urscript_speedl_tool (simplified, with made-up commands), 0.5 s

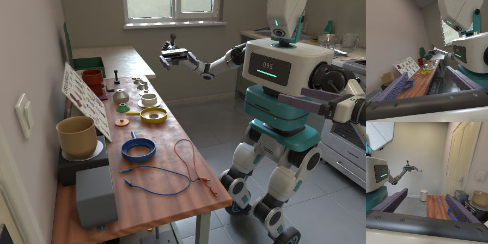R 3 337 1168, 30 7 -95, -95 6 -30, 128. L 342 296 722, -65 7 75, 76 9 65, 128. Base. Camera 616, 1 48 88, 100 -1 0

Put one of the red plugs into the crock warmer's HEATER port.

right: speedl(in_tool([0.000, 0.000, 0.000, 0.00, 0.00, 0.00]), a=5)
right: rq_move(0)
left: speedl(in_tool([0.000, 0.000, 0.000, 0.00, 0.00, 0.00]), a=5)
left: rq_move(0)
set_base([0.050, 0.000, 0.041])
